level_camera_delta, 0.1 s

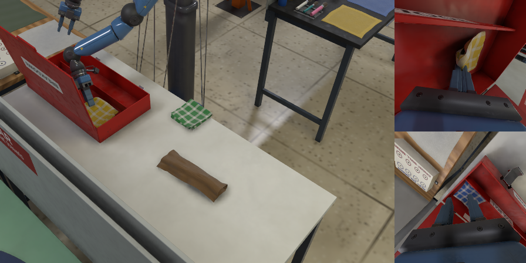R -595 1095 1693, -39 88 -25, 89 43 12, 35. L -441 1260 1369, 34 75 -56, 57 -64 -51, 3. Base. Camera 1305, 2 72 69, 100 -3 0

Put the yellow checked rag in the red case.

R500500500 L482503516504500504497 B500500500
